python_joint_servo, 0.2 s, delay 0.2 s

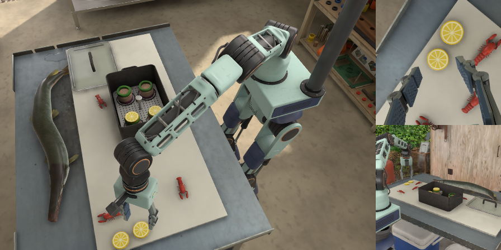R joints -40 60 -23 53 27 63 -33, 630 370 92, 10 13 -99, 78 -62 0, 66. Torso joints 429. Base. Camera 609 697 957, -21 -56 -81, -94 33 1
arm.servo_j([-0.705, 1.049, -0.408, 0.925, 0.469, 1.092, -0.574])
arm.gripper.move(0.066)
torso.move(0.429)
base.move(0.000, 0.000, 0.000)

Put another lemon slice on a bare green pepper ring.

arm.servo_j([-0.704, 1.076, -0.405, 0.878, 0.468, 1.096, -0.560])
